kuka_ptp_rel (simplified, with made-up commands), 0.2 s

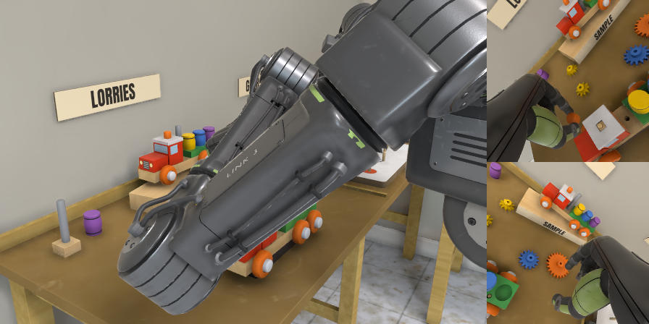R joints 76 42 -76 122 51 -82 64, 458 -96 1004, -1 0 -100, 97 25 -1, 26, tips 15 18 124, 15 76 126, 6 43 74, -10 41 66, -21 39 60. L joints 35 32 -47 136 18 -113 63, 391 133 950, 0 1 -100, -99 -11 0, 5, tips 15 -33 124, 16 -60 125, 7 -45 63, -10 -43 56, -22 -42 51. Torso joints 454. Base. Camera -146 585 1244, 72 -61 -34, -65 -76 1

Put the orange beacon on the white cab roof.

R: PTP_REL {A1 0.63, A2 1.16, A3 0.72, A4 -0.86, A5 1.49, A6 0.68, A7 -1.87}
L: PTP_REL {A1 7.91, A2 0.73, A3 -11.14, A4 0.00, A5 2.81, A6 -1.30, A7 12.29}
L: GRIP(0.0)
